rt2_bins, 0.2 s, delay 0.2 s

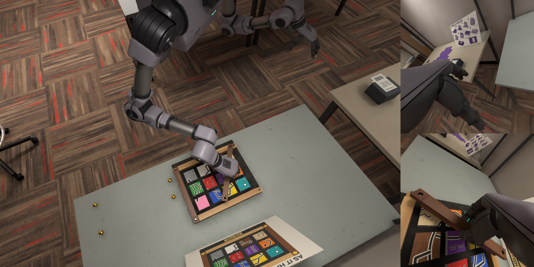R 348 -296 86, 0 -1 -100, 93 37 0, 19, tips 15 30 124, 22 64 125, 5 64 125, -12 42 56, -28 40 51. L 410 340 276, 0 0 -100, -98 -18 0, 96, tips 15 12 123, 26 -105 124, 5 -106 125, -16 -106 122, -40 -102 103. Base. Camera 447 -632 1031, -28 41 -87, 87 50 -5

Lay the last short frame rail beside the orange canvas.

0 143 149 127 128 129 166 244 128 128 128 128 128 128 128 128 128 128 128 128 128 128 128 128 128 128 128 128 128 0 128 128 128 128 128 128 128 128 128 128 128 128 128 128 128 128 128 128
